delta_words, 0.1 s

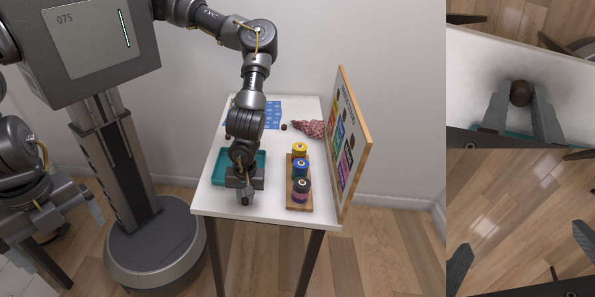R -298 403 258, 0 100 0, 68 0 73, 110. L 31 654 542, 0 100 0, -99 0 15, 23. Base. Camera 1451, -4 63 77, 100 6 0

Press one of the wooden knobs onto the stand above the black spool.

R right 0 tipaway 0 L down 1 tipaway 0 close 23 B500500500
